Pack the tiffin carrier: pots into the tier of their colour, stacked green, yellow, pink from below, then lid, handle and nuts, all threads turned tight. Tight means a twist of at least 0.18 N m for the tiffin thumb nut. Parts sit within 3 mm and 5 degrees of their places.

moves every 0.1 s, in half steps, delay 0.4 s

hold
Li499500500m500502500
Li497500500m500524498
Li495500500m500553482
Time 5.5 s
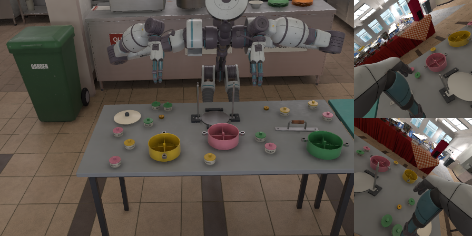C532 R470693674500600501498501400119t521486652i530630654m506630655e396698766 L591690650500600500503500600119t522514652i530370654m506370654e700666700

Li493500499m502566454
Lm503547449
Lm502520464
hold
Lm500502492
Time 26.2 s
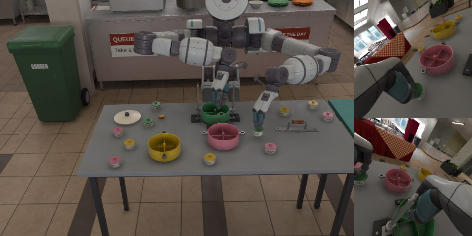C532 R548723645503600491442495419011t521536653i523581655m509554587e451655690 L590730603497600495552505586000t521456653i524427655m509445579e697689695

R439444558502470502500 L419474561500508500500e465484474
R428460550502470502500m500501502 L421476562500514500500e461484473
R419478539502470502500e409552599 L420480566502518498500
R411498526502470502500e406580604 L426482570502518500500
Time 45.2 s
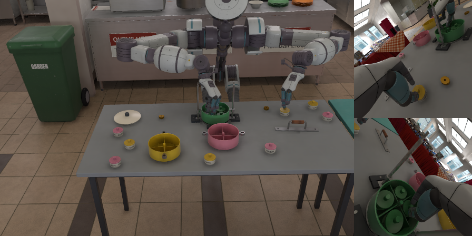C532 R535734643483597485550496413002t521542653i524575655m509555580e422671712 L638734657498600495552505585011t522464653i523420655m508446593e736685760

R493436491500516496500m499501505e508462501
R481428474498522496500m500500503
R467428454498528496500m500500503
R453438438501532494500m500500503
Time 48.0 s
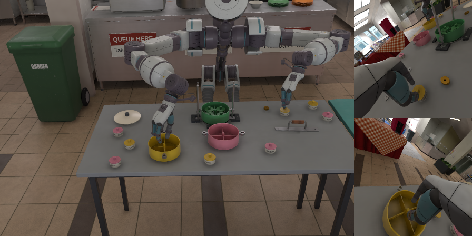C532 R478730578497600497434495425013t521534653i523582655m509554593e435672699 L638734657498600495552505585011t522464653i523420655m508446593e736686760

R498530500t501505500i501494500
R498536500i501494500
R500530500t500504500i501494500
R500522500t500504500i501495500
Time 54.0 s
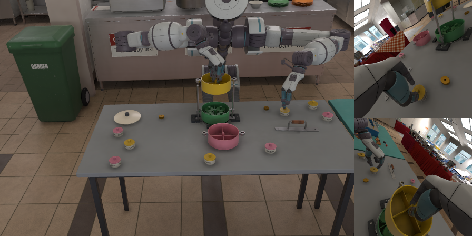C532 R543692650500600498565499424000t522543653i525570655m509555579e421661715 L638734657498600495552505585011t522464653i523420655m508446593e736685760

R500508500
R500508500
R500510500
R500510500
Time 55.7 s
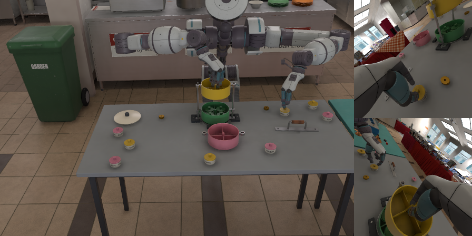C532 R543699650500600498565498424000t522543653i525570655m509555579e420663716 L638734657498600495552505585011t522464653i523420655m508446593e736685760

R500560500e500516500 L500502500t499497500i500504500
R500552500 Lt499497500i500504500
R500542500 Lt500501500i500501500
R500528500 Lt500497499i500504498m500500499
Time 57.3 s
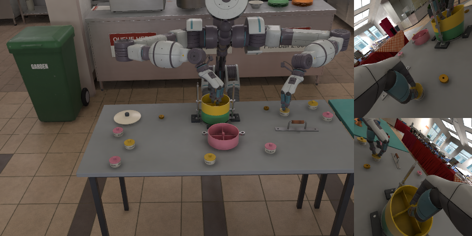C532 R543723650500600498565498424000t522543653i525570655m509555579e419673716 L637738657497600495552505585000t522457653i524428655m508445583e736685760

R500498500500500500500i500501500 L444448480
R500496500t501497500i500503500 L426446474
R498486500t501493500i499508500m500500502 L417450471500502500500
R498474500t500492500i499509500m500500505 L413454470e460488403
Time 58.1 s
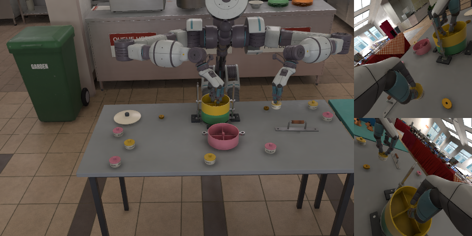C532 R543721650500600498565499424006t522538653i524575655m509555579e419673715 L621723651497600495552506585001t521458653i524428655m508444578e730684741

R489490418500498498500m500499504e521498476 L411462468498504500500
R485500404m500499504e523504472 L411462470498504500500
R483508398498498498500e526508469 L410462474e430476426
R483514396e530512465 L410462476500502500500e429472432
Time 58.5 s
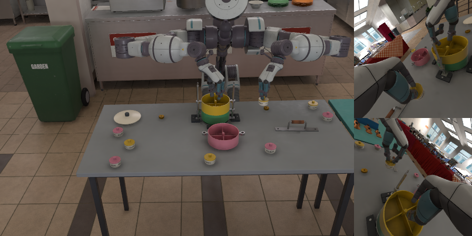C532 R542713647500600498565499424014t521534653i523582655m509554588e420669714 L602714645497600496555505584001t521458653i524428655m508444578e719681720

R486514394498498500500e534514464 L407462482498504500500e427472436
R486518394498498500500e536516462 L407470490e426474441
R485520396496498498500e538518462 L413476504e433480450
R485522396496498498500e541518460 L424484518e442482463
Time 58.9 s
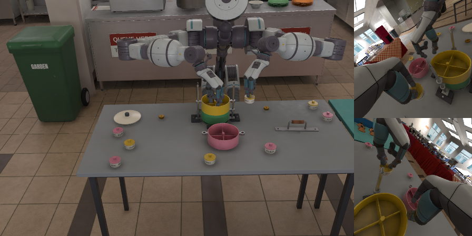C532 R540713627501600499566499425013t521534653i523582655m509554592e425670708 L583706638497600496556505582001t521458653i524428655m508444578e704676702

R485524396e547520457 L437496527e455490473
R485524396498498500500e553520456 L453506529e466496480
R485526398498498500500e557522456 L469524523e481506488
R485524398496498500500e563522455 L480532514e493512491
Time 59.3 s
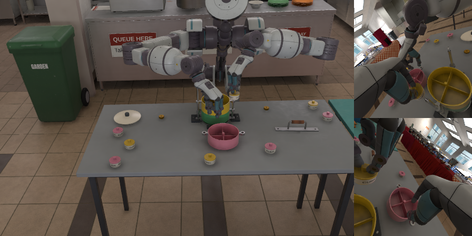C532 R537716604502600499567498426013t521534653i523582655m509554593e433673700 L563699636498600496558505582001t521458653i524428655m508444578e688671689

R485530400e567522457 L489532507e497516494
R486536408e569524459 L498524502e502514498
R490542430498500500500e558524468 L500512500e506506501
R493544453 Lt502490497i501509497
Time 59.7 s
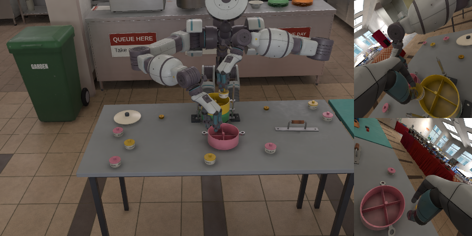C532 R534721581503600498569497427013t521534653i523582655m509554593e445677690 L552700641498600495558505581001t521458653i524428655m508444578e680669684

R495536475 L500500502
R499528492
R498514498
hold
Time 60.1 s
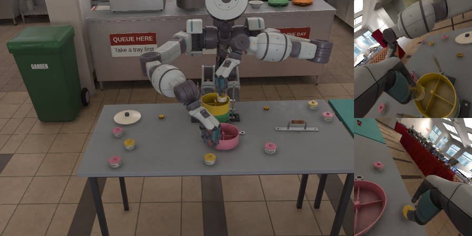C532 R531728562504600498569496428013t521534653i523582655m509554593e460682681 L550706642498600495558505581001t521458653i524428655m508444578e679672683

hold
R500500500500498500500
hold
hold
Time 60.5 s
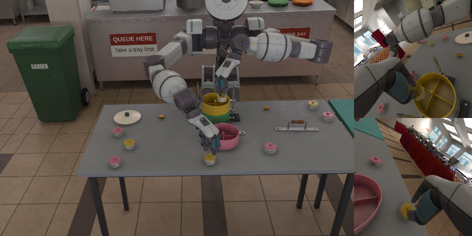C532 R530734559503600497569496428013t521534653i523582655m509554593e463686680 L550706642498600495558505581001t521457653i524428655m508444578e680672684

R502514502t500501500i500498500 L500514500
R502526502498502500500t500504500i501494500 L500532500
R500526500t500504500 L500550498
R500514498500500500500t500504500i501494500 L500554498
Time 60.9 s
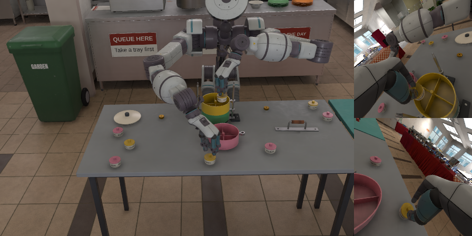C532 R530734558503600497570496428013t521534653i523582655m509554593e463686680 L550706642497600495558505581001t521457653i524428655m508444578e680672684

R500506500t500504500i500494500 L500550500e504524500
Rt500499500i500495500 L502540502e508516503
Rt500502500i500497499 L500526500
R500502500t501506498i501494497m500500497 L500514498
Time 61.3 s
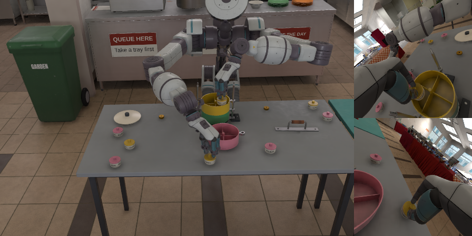C532 R530738559503600496569495428008t521537653i524577655m509554593e462688680 L550712642498600495558505581001t521457653i524428655m508444578e680676683

Rm500499496 L500508498
Rt501505499 L500502500
Ri501496499m500500496
Rt500504499i500497499
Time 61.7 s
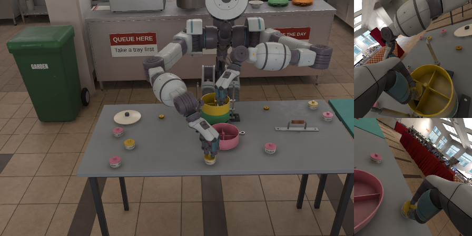C532 R530738559503600497569495428006t521537653i524573655m509554593e462688680 L550721642497600495558505581001t521457653i524428655m508444578e681680684

Rt500505499i500496499m500500497
Rt501506499i501494499m500500497
Rt501507498i501493498m500500496
Rt501508498i502491498
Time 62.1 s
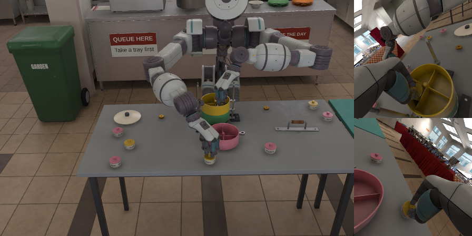C532 R530738559503600497569495428002t522540653i524571654m509553588e462688680 L550722642497600495558505581001t521457653i524428655m508444578e681680684

R500500500t501509498m500500497 Lt502493498i501507498
R500490500i501491497m500501497 L500498500t500498499i500502499
R500476504 Lt500501500i500499500
R502458516e483472506 L500496500
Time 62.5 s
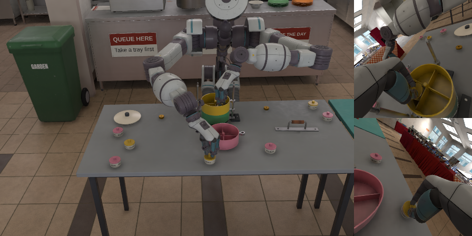C532 R530739559503600497569495428001t522541653i524571654m509554584e462688680 L550722642497600495558505581001t522457653i524428655m508444578e681680684

R506444533m500501499 Li500499500
R512436556 L500496502t500501500i500499500
R514438574 L500494502t500503500i499497500
R515446584e439468538 L500484500t500505500i499494500m500502503
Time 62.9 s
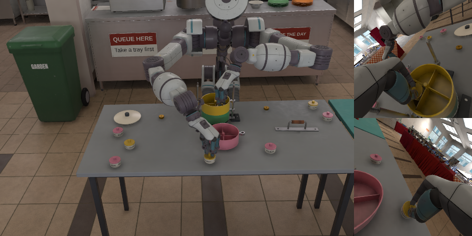C532 R531736559503600497569495428001t521541653i524570654m509555580e462688680 L550722642497600495558505581002t521459653i524427655m508444578e681680684

R514450588e441466540 L500470500m500501505
R516452590502502498500e445470540 L502450504m500501510
R518454591e451472539 L504436515
R520456593502502500500 L513432532m500500504
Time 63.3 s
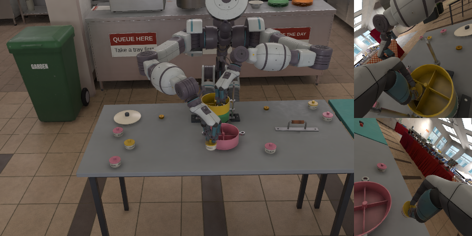C532 R533724570503600496569495428001t521541653i524570654m509556579e452681686 L550721642497600495558505581005t521460653i524425655m508444578e681680684

R520460595502502500500 L523440551m500500503
R522464595502502498500e464478534 L541450563502498500500m500500503e537470528
R524470595502502498500e468476533 L559462569e558474543
R523474597502504500500e470480531 L575472567m500500503e568486554
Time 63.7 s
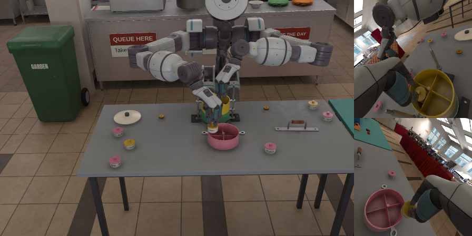C532 R536714589503600496568495427001t521541653i524570654m509556579e440674694 L551711643497600495558506581010t521464653i523420655m509446587e681675684

R523476597e473482529 L590484558e581496567
R525478597502502500500e477482528 L600498545502498500500
R525480597e477482528 L605508532
R525484599504502500500e481482524 L608518522502498498500m500499500
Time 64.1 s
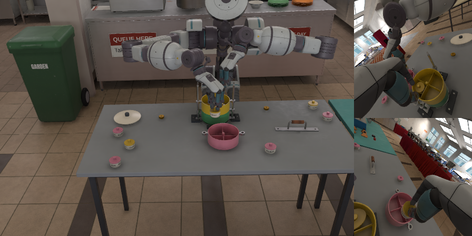C532 R540706610503600496567495426001t521541653i524570654m509556579e432669702 L559700656497600495557506582010t521464653i523420655m509446591e689668690

R523488597e484488520 L609522516
R522496591502502500500e490490515 L609526512502498498500
R519502581e488492515 L610526508
R515512562e493496509 L608528508500498500500
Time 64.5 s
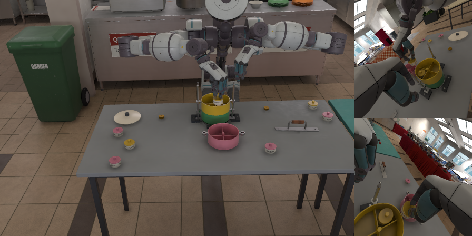C532 R545702632503600495565495424001t521541653i524570654m509556579e426665709 L579698666496600495556506582010t521464653i523420655m509446593e708670707

R511524544 L608530508500498500500
R506526523 L608530504
R501522508 L606532504502498498500
R500512502 L606530502
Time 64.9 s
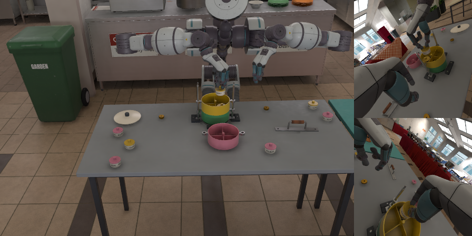C532 R549700651503600495564495423001t521541653i524570654m509556579e423662713 L603703669497600495555505583011t521464653i523420655m509445593e725676731

R500504500502500500500 L606530504500498500500
L606534504500496500500
L606534504
L604536504e507504585
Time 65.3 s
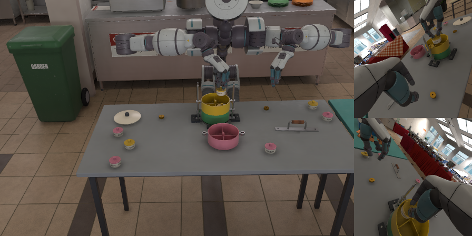C532 R551705658503600496564495423001t521541653i524570654m509556579e422664714 L627710671497600496554505584011t521464653i523420655m509445593e735681758

L602538501
L600540501
L594544504500498500500
L578544505
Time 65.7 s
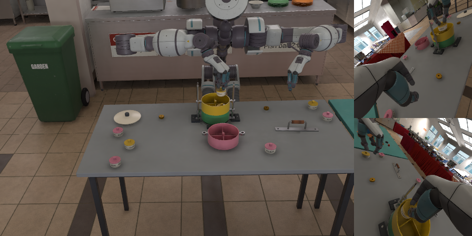C532 R551706658503600497564496423001t521541653i524570654m509556579e422664714 L650717672497600496553505585011t521464653i523420655m509445593e739681781

L558542502
Rt503509498m500500499 L532534500
R500500498 L514526500
L504514498
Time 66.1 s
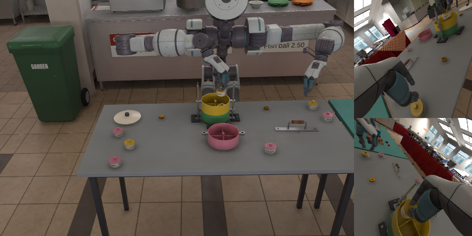C532 R551706658503600497564496423001t521541653i524570654m509556579e422664714 L671726672497600495552506585011t521464653i523420655m509445593e738681797

hold
hold
hold
R498516500 L500512502500500498500t500498500i500504500
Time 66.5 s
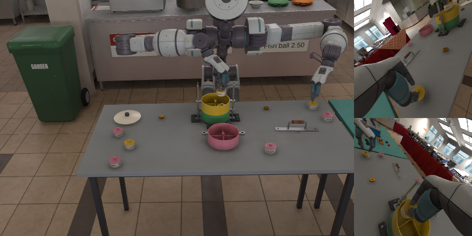C532 R551706658503600497564496423002t522541653i524570654m509556579e422664713 L680734673497600495552506585011t521464653i523420655m509445593e738681801

R498532500 L498524502t500496500i501505500e500508498
R498548500 L498524500i501505500
R500556498e496524500 L500514500t500497500i501505500
R500552498e494518501 Lt500497500i500505500
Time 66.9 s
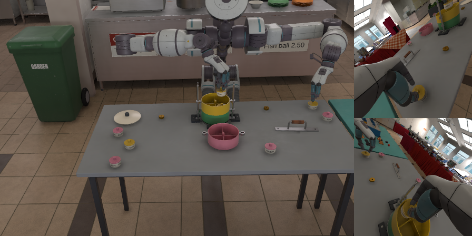C532 R551706658503600497564496423002t522541653i524570654m509556578e422664713 L680734673497600495552505585011t521464653i523420655m509445593e738681801

R500540500 Li500505500
R500524500 L500502500t500500501i500500499
R500516500 Lt500498499i501504498
Lt501494498i502508497m500500496
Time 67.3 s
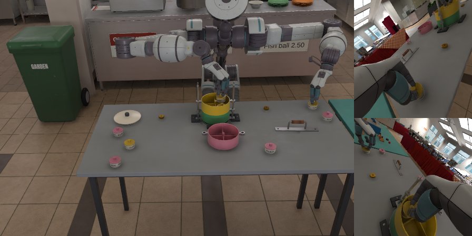C532 R550717657503600497564496423002t522541653i524570654m509556578e421669713 L680738673498600496552505585004t521460653i524426655m509445593e738682801

Lt501491497i502511497
Lm500500496
Lm500500496
Lm500500496
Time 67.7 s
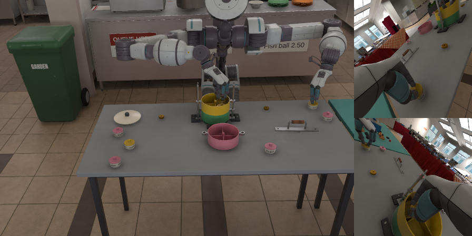C532 R550722657503600497564496423001t522541653i524570654m509556578e421671713 L680738673498600496552505585002t521459653i524428655m509445593e738681801

Lm500500496
hold
Lt501491498m500500496
Rt501507498i501494498 L500498500
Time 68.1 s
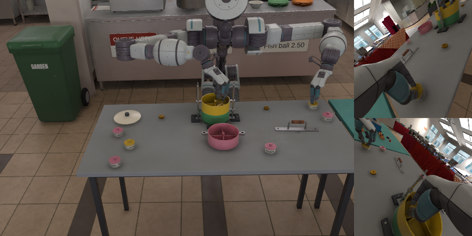C532 R550722657503600497564496423001t522541653i524570654m509556578e421671713 L680739673498600496552505585001t522458653i525429655m509445587e738681801

R500498500t500502499i500498499 L498488500m500500496
R500496500t500499500i500501500 L492476499
R500496500 L474464497500502500500
Rt500499500 L452456495
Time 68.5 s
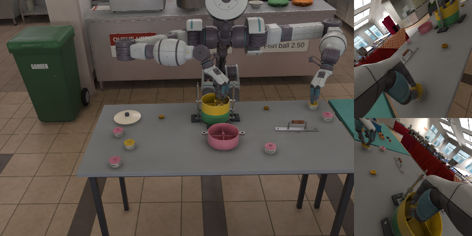C532 R550722657503600497564496423001t522541653i524570654m509556578e421671713 L680739673498600496552505585001t522458653i525429655m509445582e738681801

R500498500i500501500 L428454492500502500500
R500494500t500497500i499503500 L411456490500504500500
R500484500t500496500i499506500m500498503 L400462491500506500500
R498472498t500497500i499506500m500499505 L398466491
